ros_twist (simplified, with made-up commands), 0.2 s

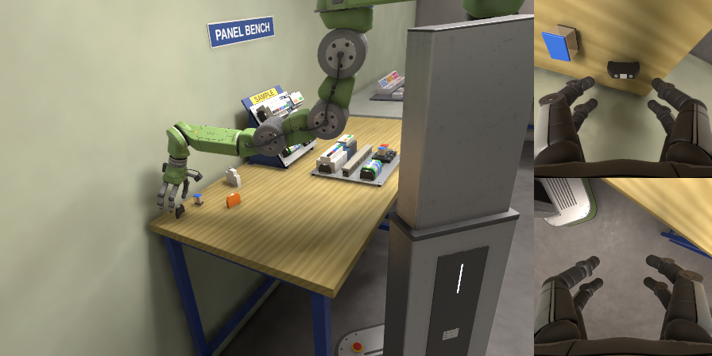R 419 -396 131, 0 0 -100, 97 -25 0, 64, tips 19 -40 146, 18 40 146, -18 40 146, -18 -40 146. L 364 724 61, 14 31 -94, -91 41 0, 79, tips 19 47 147, 18 -48 147, -18 -48 147, -18 48 147. Base. Camera -764 546 614, 90 -13 -42, -19 -98 -10

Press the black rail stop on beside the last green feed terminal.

right_twist: {linear: {x: 0.000, y: 0.000, z: 0.000}, angular: {x: 0.00, y: 0.00, z: 0.00}}
right_gripper: {position: 0.064}
right_thumb: {thumb_x: 0.000, thumb_y: 0.000, thumb_z: 0.000}
right_index: {index_x: 0.000, index_y: 0.000, index_z: 0.000}
right_middle: {middle_x: 0.000, middle_y: 0.000, middle_z: 0.000}
right_ring: {ring_x: 0.000, ring_y: 0.000, ring_z: 0.000}
left_twist: {linear: {x: 0.000, y: 0.000, z: 0.000}, angular: {x: 0.00, y: 0.00, z: 0.00}}
left_gripper: {position: 0.080}
left_thumb: {thumb_x: 0.000, thumb_y: 0.000, thumb_z: 0.000}
left_index: {index_x: 0.000, index_y: 0.000, index_z: 0.000}
left_middle: {middle_x: 0.000, middle_y: 0.000, middle_z: 0.000}
left_ring: {ring_x: 0.000, ring_y: 0.000, ring_z: 0.000}
cmd_vel: {linear: {x: 0.000, y: 0.000}, angular: {z: 0.00}}
